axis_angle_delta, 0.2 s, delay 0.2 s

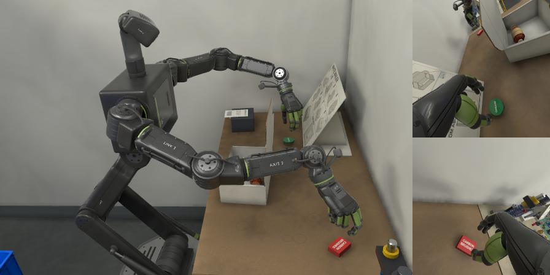R 702 -298 95, 0 0 -100, 77 -64 0, 46, tips 15 16 124, 24 77 126, 6 77 125, -10 40 66, -21 39 60. L 537 326 97, 0 0 -100, -48 88 0, 57, tips 15 -11 125, 23 -83 126, 6 -83 125, -10 -40 66, -21 -39 60. Base. Camera 570 -1181 884, -23 85 -48, 97 21 -11

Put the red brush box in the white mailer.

right position: -0.3 -0.2 -5.7; rotation: -0.23 0.97 0.03 0.2; gripper: 6.0; thumb: 0.0 -0.7 0.0; index: 0.0 0.7 0.0; middle: 0.0 0.7 0.0; ring: 0.0 0.0 0.0; little: 0.0 0.0 0.0
left position: 0.0 0.0 0.0; rotation: 0.58 0.80 -0.18 0.1; gripper: 5.7; thumb: 0.0 0.0 0.0; index: 0.0 0.0 0.0; middle: 0.0 0.0 0.0; little: 0.0 0.0 0.0
base: 0.0 0.0 0.0
